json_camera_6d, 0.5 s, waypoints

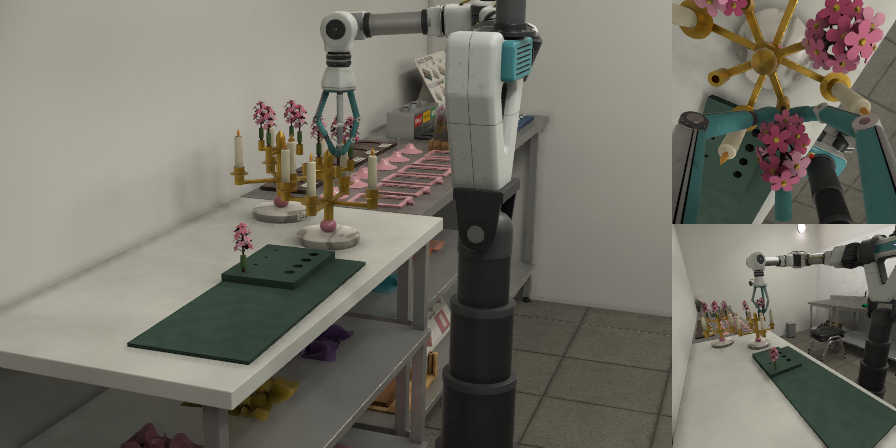R 6 -176 2503, 0 97 25, 90 11 -42, 9, tips 0 -12 199, 9 6 199, -10 5 199. Base. Camera 728, 0 -97 -26
{"arm": {"position": [0.006, -0.176, 2.503], "rotation": [0.433, -0.229, 0.872, 0.901, 0.110, -0.419], "gripper": 0.009, "thumb": [0.000, -0.012, 0.199], "index": [0.009, 0.006, 0.199], "middle": [-0.010, 0.005, 0.199]}, "base": [0.000, 0.000, 0.000]}

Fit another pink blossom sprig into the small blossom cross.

{"arm": {"position": [0.006, -0.161, 2.507], "rotation": [0.433, -0.229, 0.872, 0.901, 0.110, -0.419], "gripper": 0.000, "thumb": [0.000, -0.009, 0.198], "index": [0.005, 0.003, 0.197], "middle": [-0.006, 0.002, 0.198]}, "base": [0.000, 0.000, 0.000]}
